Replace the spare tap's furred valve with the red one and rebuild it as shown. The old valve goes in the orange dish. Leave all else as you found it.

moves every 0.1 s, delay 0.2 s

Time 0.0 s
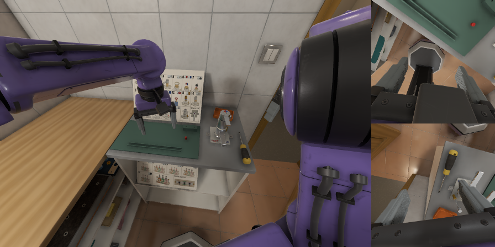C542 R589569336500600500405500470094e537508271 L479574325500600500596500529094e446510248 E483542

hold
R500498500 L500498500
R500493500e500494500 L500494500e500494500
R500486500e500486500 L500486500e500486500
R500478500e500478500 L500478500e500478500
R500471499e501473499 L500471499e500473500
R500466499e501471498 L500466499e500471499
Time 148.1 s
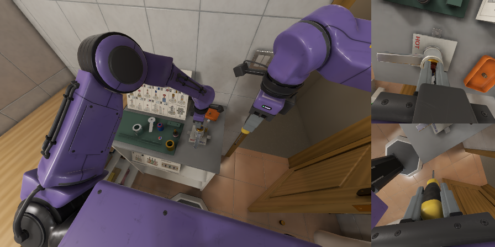C555 R551573303500600500554500584030e613521246 L520636344500600500525500597011e470527303 E514554

L500505500
hold
hold
hold
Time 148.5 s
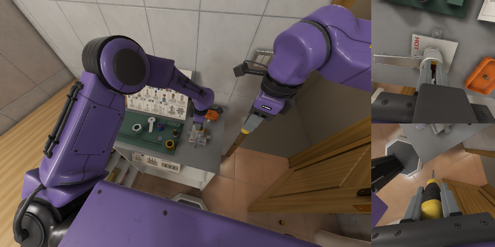C555 R551573303500600500554500584030e613521246 L520638344500600500525500597011e471528304 E514554

L500501499500500500513
hold
hold
L500500500
L499496500
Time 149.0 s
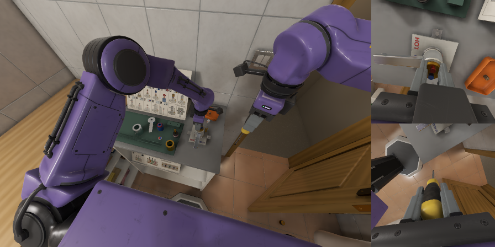C555 R551573303500600500554500584030e613521246 L520639344500600500525500597024e471528304 E514554

L498488500
L493479499
L481473498
L466474497500500500522e470476491
L448481496e461475492
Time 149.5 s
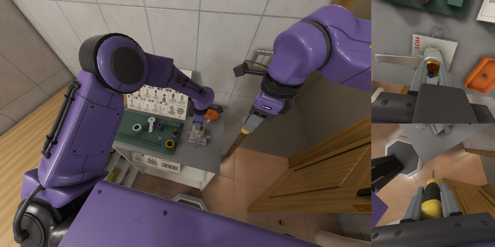C555 R551573302500600500554500584030e613521246 L519636344500600500525500597024e470526303 E514554

L436493494e457479494
L432507494e459485497
L438518494e467494501
L454525495e480502506
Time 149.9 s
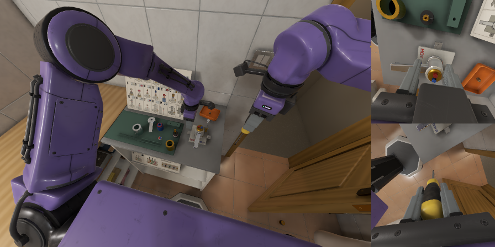C555 R551573303500600500554500584030e613521246 L503629343501600501525499597046e456517300 E514554

L471525497e491506508
L485518498e498506506
Le501504503
hold
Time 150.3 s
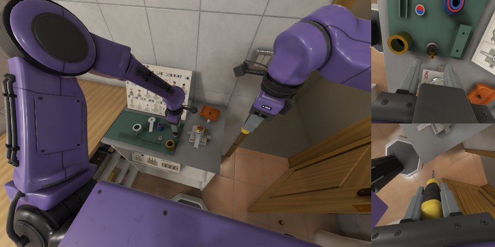C555 R551573303500600500554500584030e613521246 L490636341501600500525500597046e451517301 E514554

hold
hold
L500511500
L500523500
